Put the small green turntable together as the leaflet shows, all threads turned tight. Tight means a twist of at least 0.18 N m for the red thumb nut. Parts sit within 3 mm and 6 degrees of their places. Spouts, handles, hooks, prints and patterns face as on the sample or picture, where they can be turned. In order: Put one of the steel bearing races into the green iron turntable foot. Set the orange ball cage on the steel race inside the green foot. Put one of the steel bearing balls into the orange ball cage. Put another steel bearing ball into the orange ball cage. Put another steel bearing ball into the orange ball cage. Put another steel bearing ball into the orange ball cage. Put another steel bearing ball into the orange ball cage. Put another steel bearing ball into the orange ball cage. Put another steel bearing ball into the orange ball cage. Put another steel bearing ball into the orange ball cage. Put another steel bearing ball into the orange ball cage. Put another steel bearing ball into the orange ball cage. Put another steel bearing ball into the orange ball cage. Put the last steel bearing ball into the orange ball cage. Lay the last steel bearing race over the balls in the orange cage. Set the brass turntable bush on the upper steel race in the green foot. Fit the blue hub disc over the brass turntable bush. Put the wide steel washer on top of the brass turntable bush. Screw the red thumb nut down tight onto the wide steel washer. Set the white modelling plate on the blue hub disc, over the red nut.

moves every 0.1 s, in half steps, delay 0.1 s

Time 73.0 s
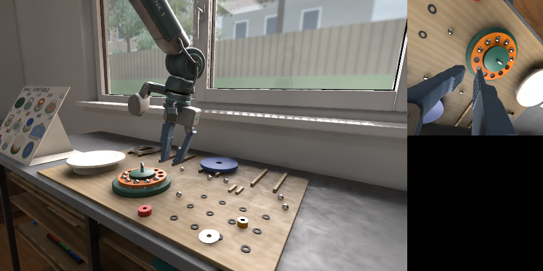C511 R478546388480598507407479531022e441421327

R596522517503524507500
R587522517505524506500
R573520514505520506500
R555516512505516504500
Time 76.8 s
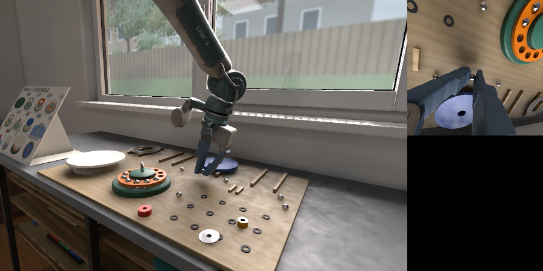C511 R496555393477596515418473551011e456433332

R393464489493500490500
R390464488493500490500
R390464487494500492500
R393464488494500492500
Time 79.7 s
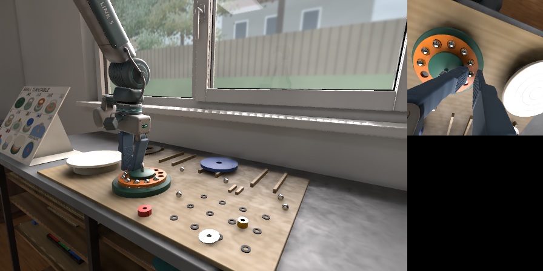C511 R448553389493600505416492553015e426417329

hold
R501494497
R501480497
R502452496501500502500
R507430493501502502505
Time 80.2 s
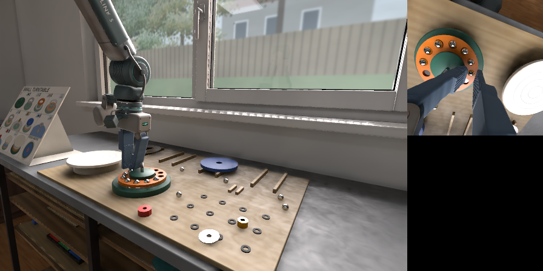C511 R448551389493600504416492553017e425417328

R531438478503514505500
R558466461506524508500
R579498452508532511500
R584518448509534511500
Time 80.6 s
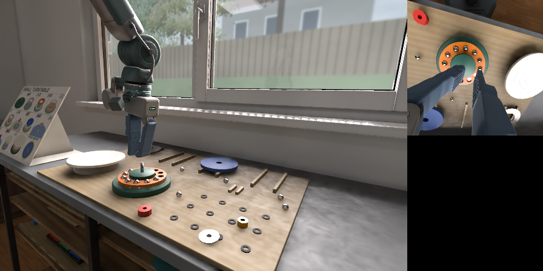C511 R457541384489599509423486562022e425413319

R586528446509536510500
R585528446510536507500
R579524449510532506500
R571524457509528504500
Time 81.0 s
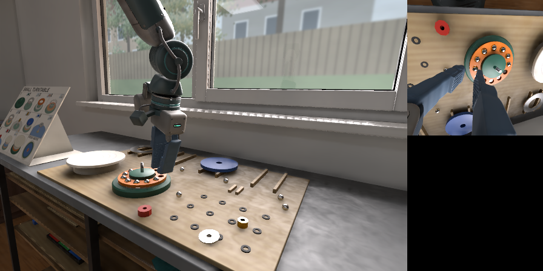C511 R475547373485597519442476578022e436414315

R554528468508522503500
R535532479503516502500
R517528489
R504520495501504498500
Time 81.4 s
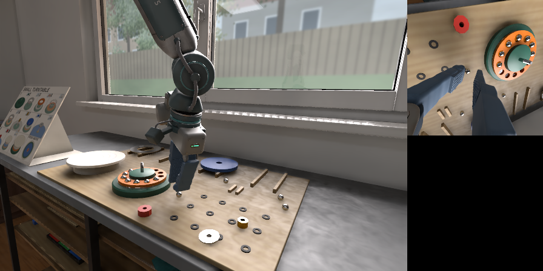C511 R485553367485596526455470584022e445417314

R499510497
hold
R498498499
hold
hold
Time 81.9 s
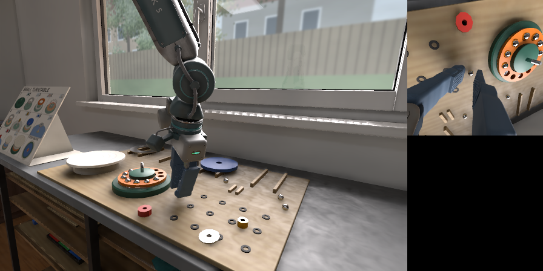C511 R486555367486596526455470584022e447419314

hold
hold
hold
R496496498
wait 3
R497504503500500500494
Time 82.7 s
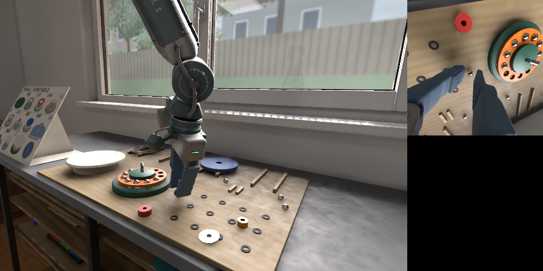C511 R485555367486596526455470584022e447418314

R497512507
R497520507
R497522503
R498518499
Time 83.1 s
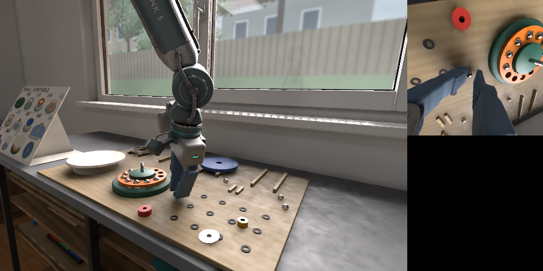C511 R485559368486596526455471585016e448420316

R498512499
R498506499
hold
R498500499500500500492
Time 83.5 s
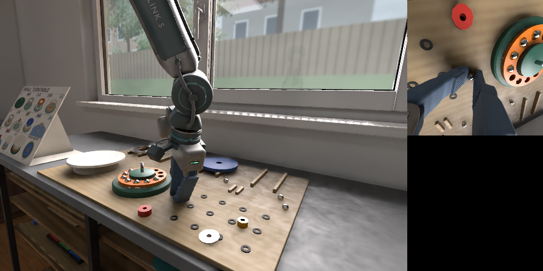C511 R485561368486596526455471585016e450421317

hold
R498500499500500500496
hold
hold
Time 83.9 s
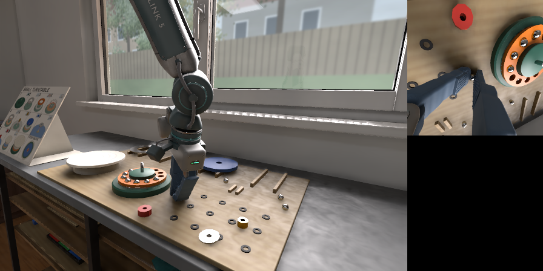C511 R485561368486596526455471584011e450421317

R497500501500500500497
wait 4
R496488498
R496472500
R484444510496500498500
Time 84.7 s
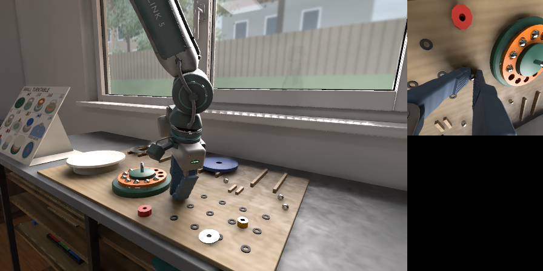C511 R485560368486596526455471585011e450421317

R468428521495500497500
R446432541492500494500
R425450558488500492500
R413464568486498493500
